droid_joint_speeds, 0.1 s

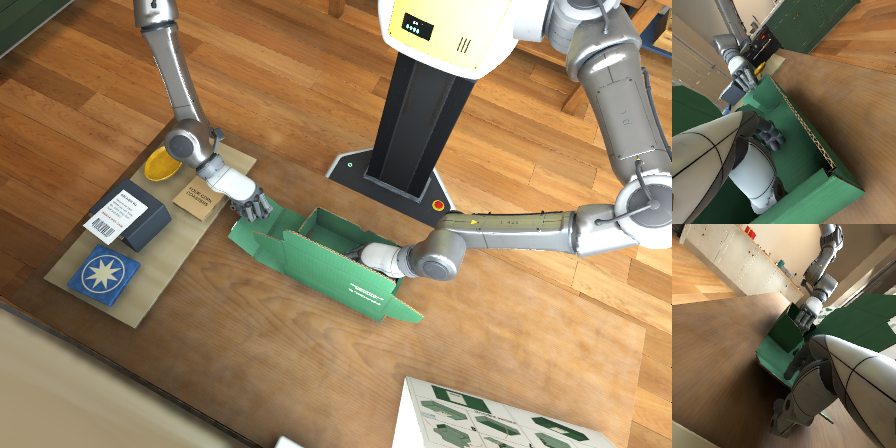R joints 66 66 -116 97 11 26 34, 539 -228 22, 13 24 -96, 0 97 24, 18, tips 16 26 122, 17 74 123, 7 47 80, -11 44 71. L joints 72 51 -109 111 55 -14 1, 542 86 18, 14 -1 -99, 0 100 -1, 78, tips 11 -5 134, 23 -102 134, 7 -97 135, -11 -98 131. Torso joints 751. Base. Camera 952 108 989, -45 -14 -88, -44 89 9

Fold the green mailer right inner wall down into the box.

[0.70, -0.14, -0.48, 0.47, -0.23, -0.80, 0.54, 0.84, 0.011, 0.028, -0.009, -0.001, 0.023, -0.007, 0.000, 0.000, 0.000, 0.000, 0.000, 0.000, 0.00, 0.00, 0.00, 0.00, 0.00, 0.00, 0.00, 0.26, 0.000, 0.000, 0.000, 0.000, 0.000, 0.000, 0.000, 0.000, 0.000, 0.000, 0.000, 0.000, -0.001, 0.000, 0.000, 0.00]
